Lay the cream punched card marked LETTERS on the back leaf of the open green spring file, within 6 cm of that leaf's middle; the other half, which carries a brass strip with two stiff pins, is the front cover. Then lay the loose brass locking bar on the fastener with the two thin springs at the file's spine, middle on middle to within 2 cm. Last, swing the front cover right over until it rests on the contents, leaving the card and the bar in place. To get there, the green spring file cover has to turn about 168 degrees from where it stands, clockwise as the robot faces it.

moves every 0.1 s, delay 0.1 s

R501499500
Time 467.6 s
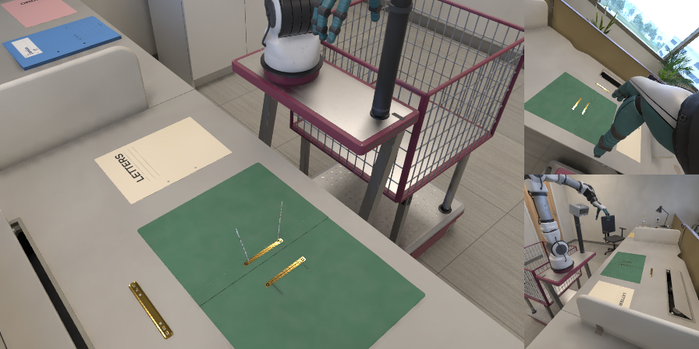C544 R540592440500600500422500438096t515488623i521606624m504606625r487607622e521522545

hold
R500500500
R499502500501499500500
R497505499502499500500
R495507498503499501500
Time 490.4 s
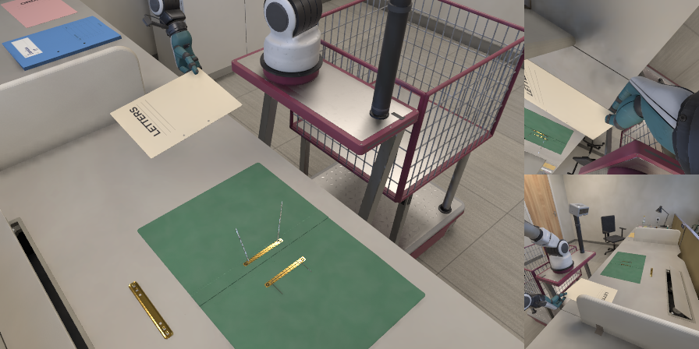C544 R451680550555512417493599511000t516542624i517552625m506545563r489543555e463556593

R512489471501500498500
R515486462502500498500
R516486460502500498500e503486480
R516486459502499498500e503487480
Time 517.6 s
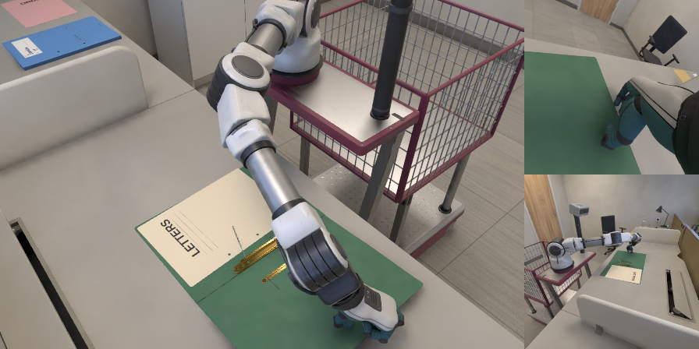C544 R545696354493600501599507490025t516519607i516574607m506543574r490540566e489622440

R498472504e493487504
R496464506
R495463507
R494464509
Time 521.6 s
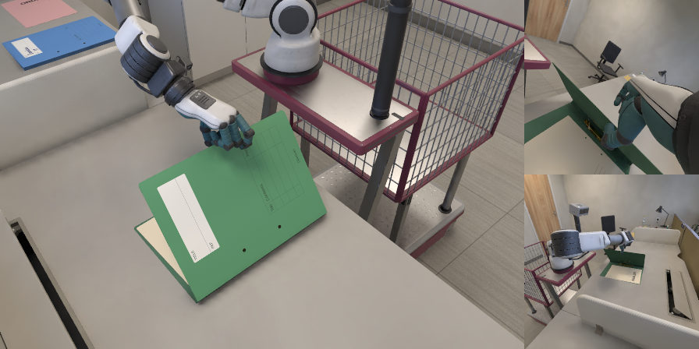C544 R484651427525596485582471450025t516519607i516575607m506543574r490540566e422592535

R490516512500512500500
R491517512500512500500
R491517512500512500500
R491518512500512501500
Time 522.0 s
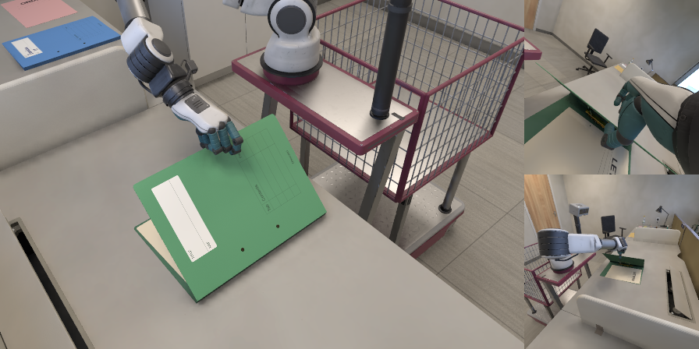C544 R480658432522595480572470437025t516519607i516575607m506543574r490540566e422590544

R491519511500512501500
R492519510500512500500
R492519510500512500500
R492519509500512501500
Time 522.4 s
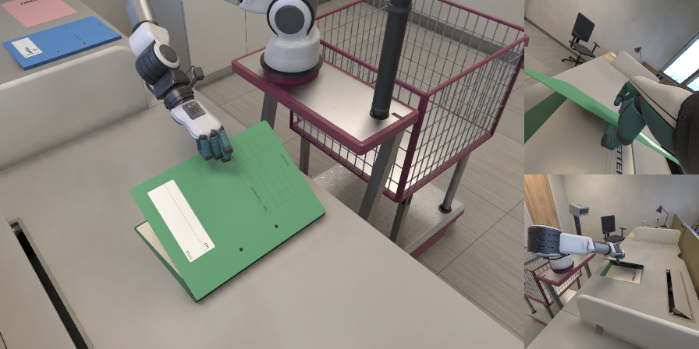C544 R475667436519596477559470425025t516519607i516575607m506543574r490540566e424587551

R493520509500512501500
R493521507500511500500
R493522507500512500500
R494522506499512500500
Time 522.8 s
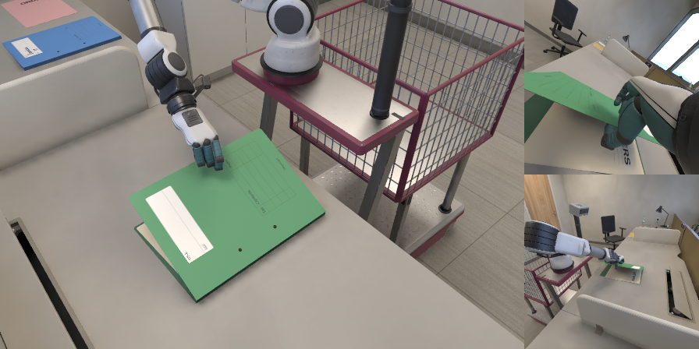C544 R471676440514595474546470416025t516519607i516575607m506543574r490540566e425584552

R494521505498512500500
R494522505498512500500
R495522504498511500500
R497522503497509499500
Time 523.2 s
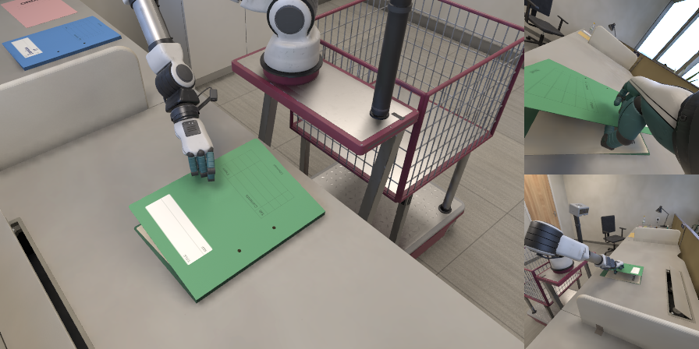C544 R468685442510595470530468410025t516519607i516575607m506543574r490540566e425585550

R498522503495507499500
R498519503494504499500
R499515502495502499500
R500508500
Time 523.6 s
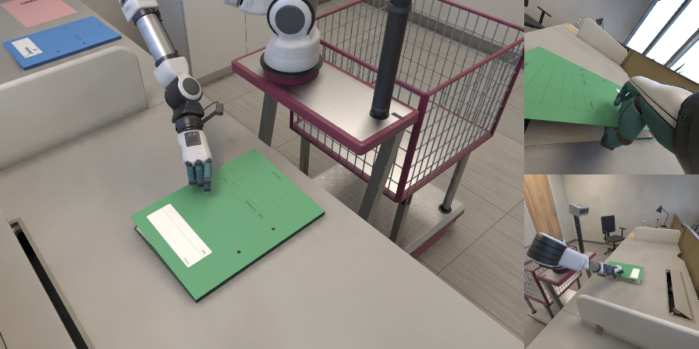C544 R466695443508592463520462410025t516519607i516575607m506543574r490540566e421596551

R501502500
R502499500
hold
R501499501
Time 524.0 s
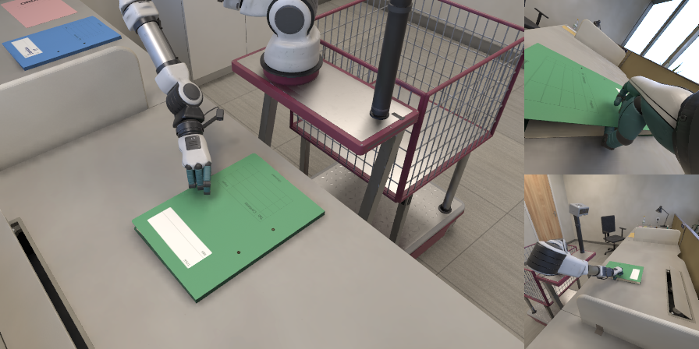C544 R466697443509591461519460411025t516519607i516575607m506543574r490540566e419601553

R497499504
R494499508
R492499510501500500500
R492498511
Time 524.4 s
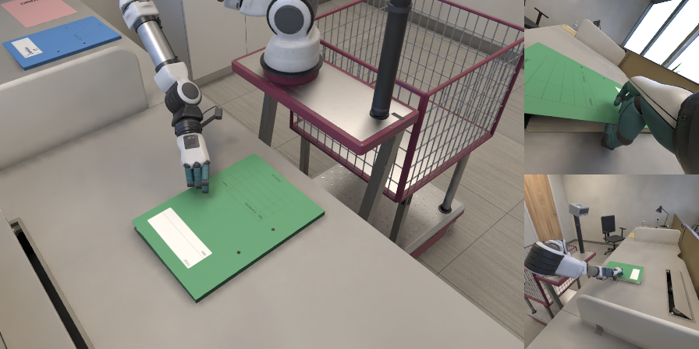C544 R465697445509592461519460411025t516519607i516575607m506543574r490540566e420601556

R491491512502500501500
R492482512502500501500t500495502i499506504
R495470507505500501500t500491510i499514516
R496462503508500502500t499487515i499511515
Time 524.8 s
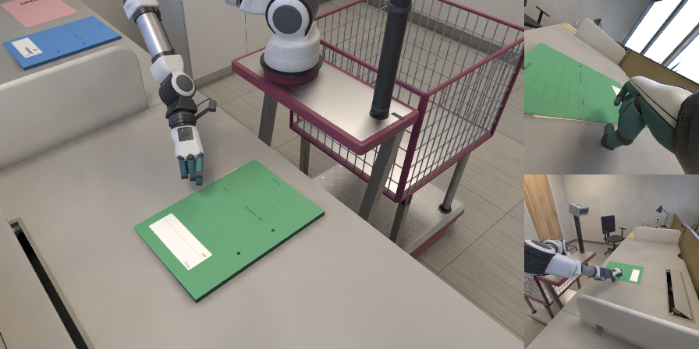C544 R461694450508592463520462410027t516518607i516576608m506543574r490540566e422597563

R500456500511499503500t499491512
R501454500512500503500i500502503
R501460499510500502500
R501471499507500501500
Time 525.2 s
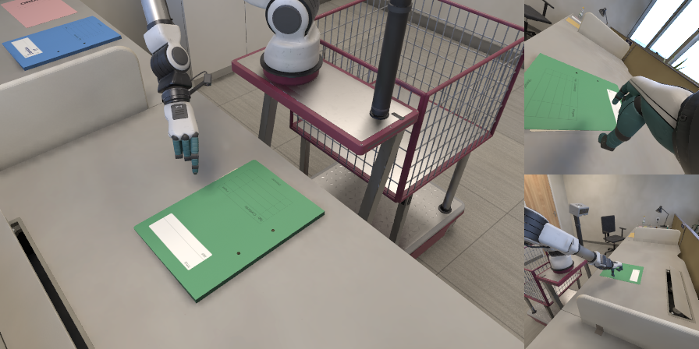C544 R460677451505597476521476405046t515505622i515588624m506543574r490540566e434570558

R500485500504500501500t500498501
hold
Rt500499500
hold
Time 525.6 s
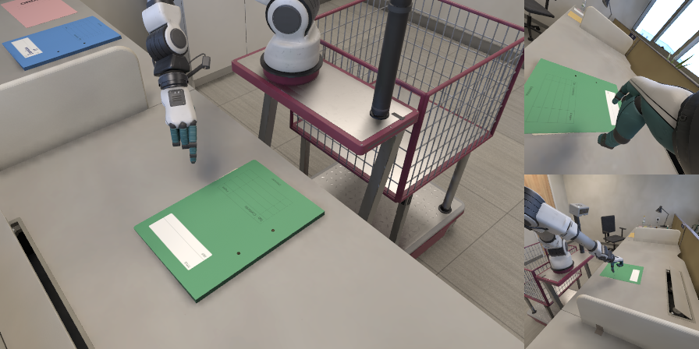C544 R459670452504599483521483404048t515504624i515590625m506543574r490540566e441560557

hold
R502499499
hold
hold
hold
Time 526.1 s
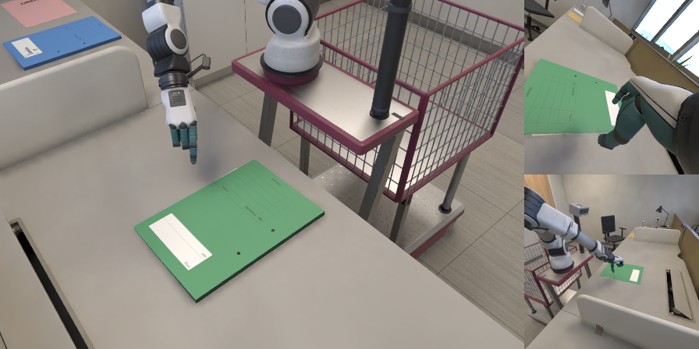C544 R460670451504598483521483404047t515504623i515590625m506543574r490540566e441561556

hold
hold
hold
hold
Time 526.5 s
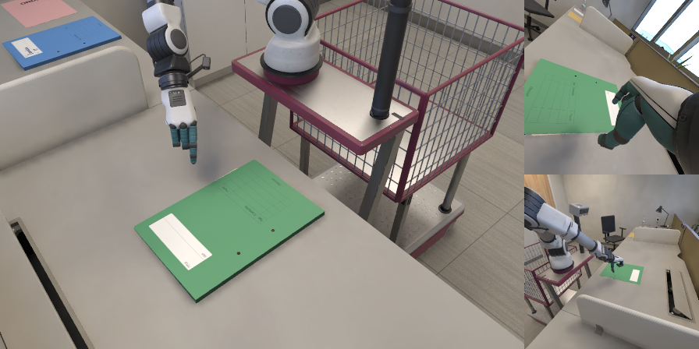C544 R460670451504598483521483404047t515504623i515590625m506543574r490540566e441561557

hold
hold
hold
hold
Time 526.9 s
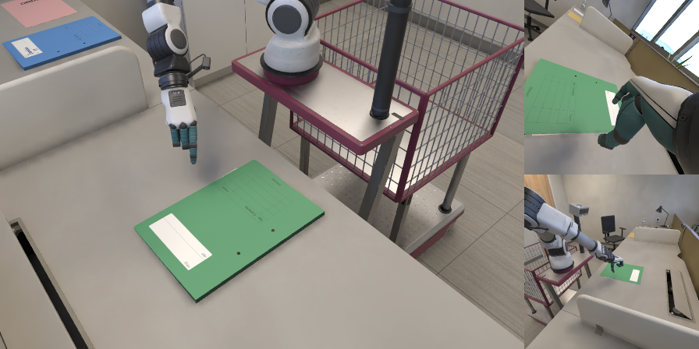C544 R460670451504598483521483404047t515504623i515590625m506543574r490540566e441561557

done
